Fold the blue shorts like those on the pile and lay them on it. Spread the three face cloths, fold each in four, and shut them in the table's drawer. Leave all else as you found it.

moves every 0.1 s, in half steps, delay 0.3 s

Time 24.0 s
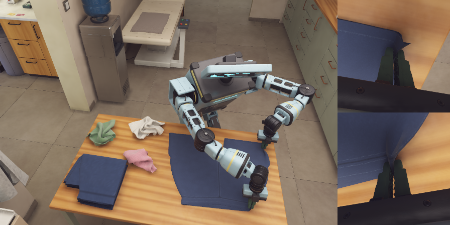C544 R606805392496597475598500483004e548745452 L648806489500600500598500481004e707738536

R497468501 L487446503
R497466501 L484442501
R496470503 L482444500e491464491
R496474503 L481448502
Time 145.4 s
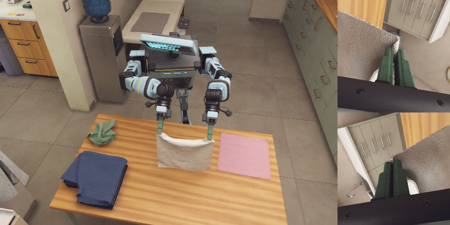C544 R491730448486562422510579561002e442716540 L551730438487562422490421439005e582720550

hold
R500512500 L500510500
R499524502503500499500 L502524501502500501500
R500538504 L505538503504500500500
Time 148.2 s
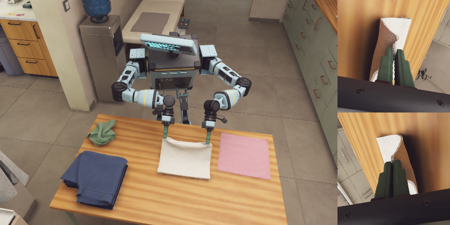C544 R497779484488572432512569571002e428735538 L558779474489572432488431429005e620745563

R508528545506500501500e505508498 L508528545505500498500
R508526545507500499500e503506499 L507526544504500500500
R507526544505500498500 L507526544504500500500
R506528546505500498500 L508528545505500498500
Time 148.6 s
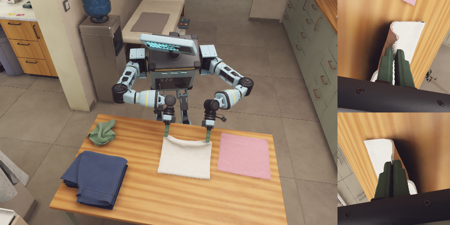C544 R498786493489575434512567574002e428739538 L559786483489575434488433426005e626747567

R507526547505500498500 L508526545505500498500
R508524545504502500500 L508524545505500498500
R510524546504502500500 L507524547504500500500
R507522547 L508524545
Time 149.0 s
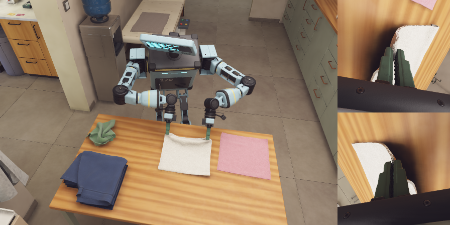C544 R500792503490577437513563576002e429741538 L561792493489577437487436424005e630748571

R507520547 L508522545
R507520547 L507520547
R508520545e518498496 L508518545
R508516538e522486496 L506516537
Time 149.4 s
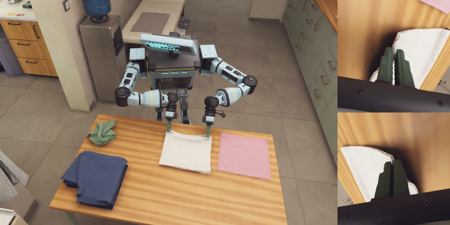C544 R502797514489579439514561578002e431745538 L563797503489578439487438423005e634751576

R504510527e515486497 L504510527
R503504513 L503504513
hold
R500500500
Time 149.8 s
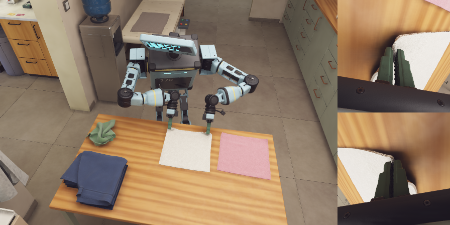C544 R503801522490579439514562578002e435745537 L564801512489579439487438423005e638753582

hold
hold
R499500502500498500510
R501500503500498500514 L501500503501500498512
R500500504 L500500504503500499500
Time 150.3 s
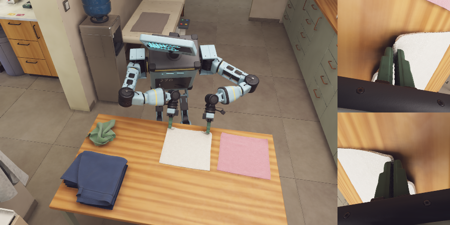C544 R504801525489579440514561578002e436744537 L565801515489579439487438423005e639753582

R500498504502500501512 L500498504502500501517
R498496504 L504494502
R499490502503502499507 L504492502503500499506
R498478504511500497500 L504480502511500497500
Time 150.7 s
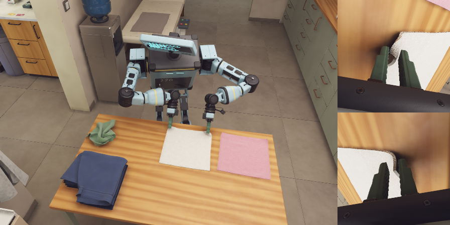C544 R504801526490579439513561578016e436745537 L565802515490579440487439422017e639753582

R498464504520500497505 L503464504520500497505e491462482
R496456503521498498500 L501454503522500496500
R496452503521494498500 L500450504522502496500
R493454501520486501500 L497454505520504497500
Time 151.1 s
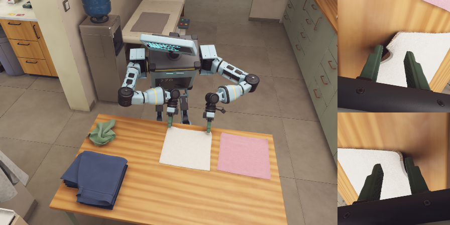C544 R503799526490581443514558580035e435743537 L565799516490581443486442420035e639751582

R490460497518478505500 L494462503518504496500
R487466495518476505500 L487466504516504495500
R482470491516476504503 L480468503513506496503
R478472486516476504500 L476470503513506496500
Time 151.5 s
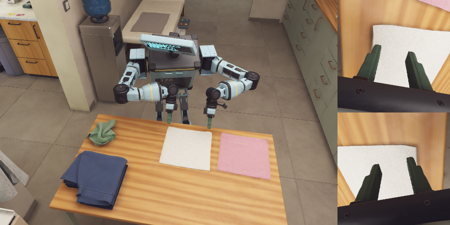C544 R502789527494590456509544589040e430738538 L565789517492590457483456412040e637743578

R474472484517476506500 L472472506516506495500
R471476483517474506500 L465476507516506495500
R467478481516474504500 L461478507516504495500
R463484476516476504500 L456484507516504495500
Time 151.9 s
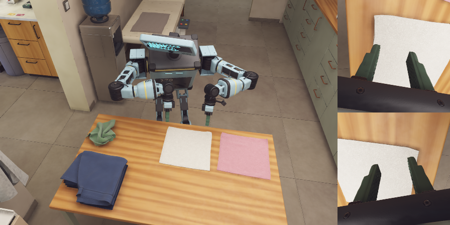C544 R498782525498594467491532594043e423734540 L562782517494594467479467408043e632739572

R461488475515476506500 L454488506513506496500
R468494479513480505500 L461494505511504497500
R476496485508486502500 L470498505508502497500
R488498492504494502500 L485498503
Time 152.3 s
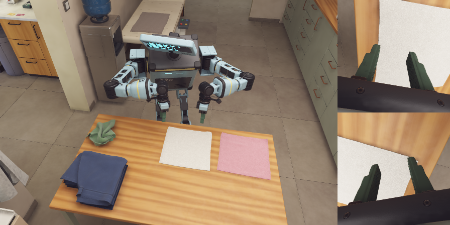C544 R491777521499598479472520594043e416733542 L553777519497598480474480406043e623735564

Re499490502
R502500501500500500500 L500500500
hold
hold
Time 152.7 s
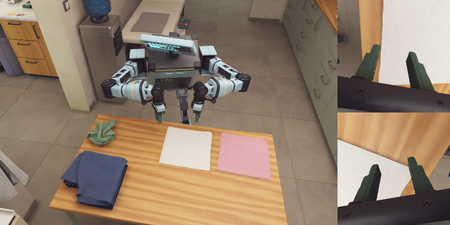C544 R486776517499599486461512591043e413733544 L547776520498599486471486405043e616734560

hold
B500499499
B499496497
R498500499 B498490494
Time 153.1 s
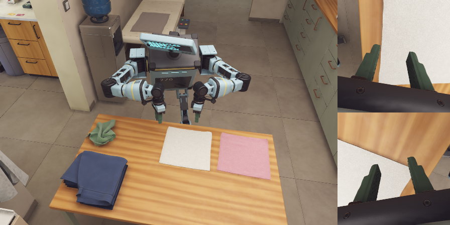C544 R486776517499599486461512591043e413732544 L546776520498599486471486405043e616733560

B497485490
B495480487
B494476485
B494473482
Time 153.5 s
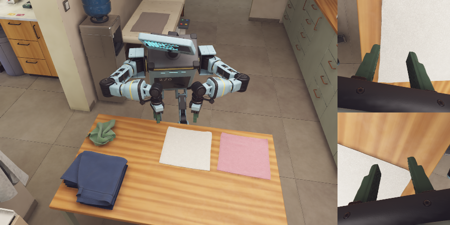C544 R482776518498599486462512592043e410732545 L542776520498599486470486406043e613733559

B493470480
B492467478
B492465477
B492464476
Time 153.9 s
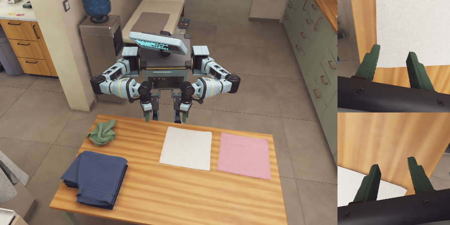C544 R467776520498599486466512593043e395732551 L527776520497599486466486407043e599733556

B492464477
B492465477
B492466477
B492467478
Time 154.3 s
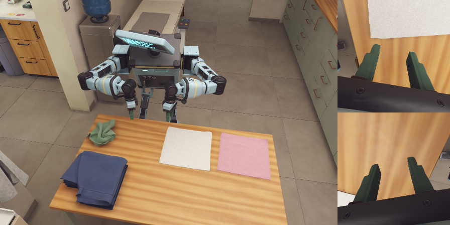C544 R439776527497599487474512596043e373732562 L500776521496599486459486410043e577733552

B492469480
B493472482
B495476484
B496480486
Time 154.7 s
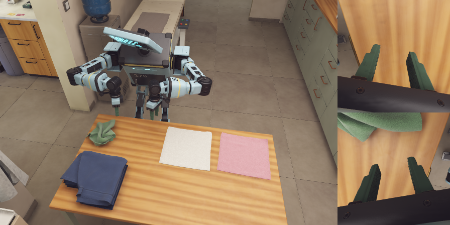C544 R419776533496599487480512597043e352732574 L479776524495599486453486413043e555733550

B497485490
B498490493
B499495496
hold
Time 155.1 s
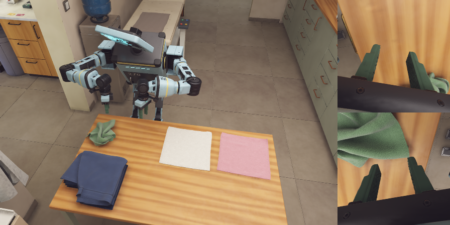C544 R402776540495599487485512598043e338732583 L462776527495599487449486415043e539733549

hold
R496502495500494500500 L494502503
R489502490502486501500 L483502507501502498500
R481504484502478501500 L474504511501504498500
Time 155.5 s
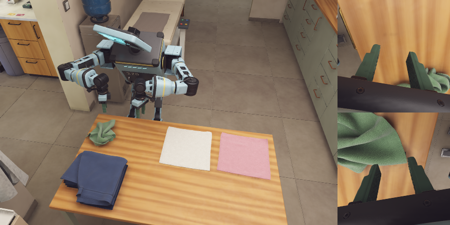C544 R398776541495599487486512598043e334732586 L457776528495599487448486416043e535733549

R480504478501472503500 L469506513501506498500
R478504477501470503500 L465508516501506498500
R478506477504468502500 L465506516501506498500
R476506476504468502500 L467506517501506498500
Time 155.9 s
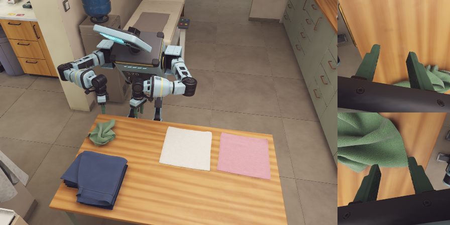C544 R395777539496599487474511596043e333733587 L453777530495599487446487417043e532733548

R476506476501470503500 L468506515503506499500
R477504479501470503500 L466506514503504499500
R477504479501470503500 L465506516501504498500
R478504477501470503500 L465506516501506498500
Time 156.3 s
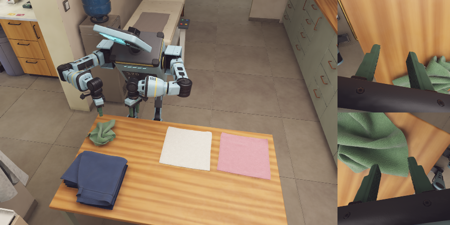C544 R391778534497599489454509588043e332734587 L447778533496599488442488419043e524733547

R478506477502468501500 L465506516501506498500
R478506477504468502500 L465508516501506498500
R476506476503470504500 L467508517501506498500
R478506477501470503500 L468506515502506501500
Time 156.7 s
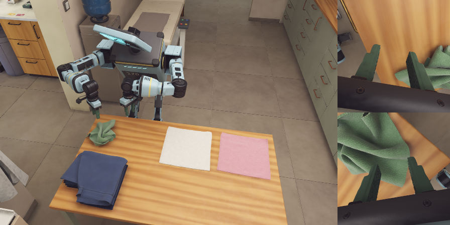C544 R386779529498599489435507575043e332735588 L439779537497599490439490421043e517734546

R478504477501470503500 L466506514502506501500
R478504477501470503500 L465506516501506498500
R477506479501468503500 L465506516501504498500
R475506478502468501500 L465506516501504498500
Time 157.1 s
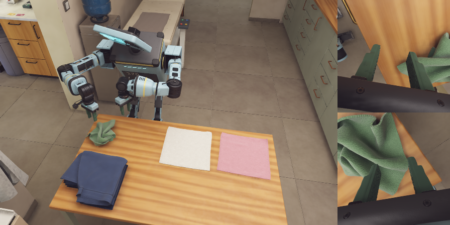C544 R381780524499600491419504558043e332736588 L432781540497600491436491424043e509734546

R476504476502470501500 L467506517501506498500
R478504477501470503500 L467506517501506498500
R478504477501470503500 L468506515501504498500
R482504482501476503500 L474506511501504498500
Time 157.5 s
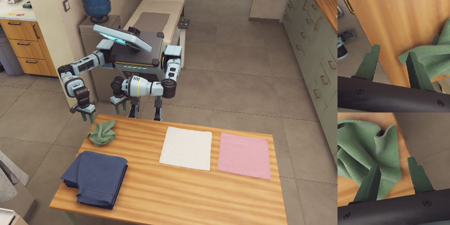C544 R375781518500600492406502534043e333736587 L423782544498600492432493427043e501735546

R487504486501482503500 L480504508
L491502504502502501500
R498500499500498500500 L497500501
hold
